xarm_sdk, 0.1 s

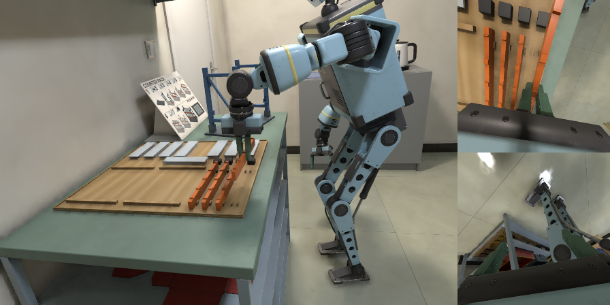R 27 -333 454, 17 53 -83, -76 60 23, 110. L 501 574 939, 2 -1 -100, -97 26 -2, 10. Base. Camera 510 1402 1271, 4 -93 -36, -99 0 -10
right.set_servo_cartesian([26.7, -332.6, 453.7, 164.4, 30.5, -136.3])
right.set_gripper_position(850)
left.set_servo_cartesian([500.9, 573.6, 938.8, -178.9, -0.3, -104.8])
left.set_gripper_position(74)
base.move(0.0, 0.0, 0.0)

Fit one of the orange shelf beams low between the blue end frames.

right.set_servo_cartesian([26.5, -332.8, 453.2, 164.4, 30.6, -136.2])
left.set_servo_cartesian([482.2, 527.9, 964.9, -178.2, -1.2, -107.6])
left.set_gripper_position(0)
base.move(0.0, 0.1, 0.0)
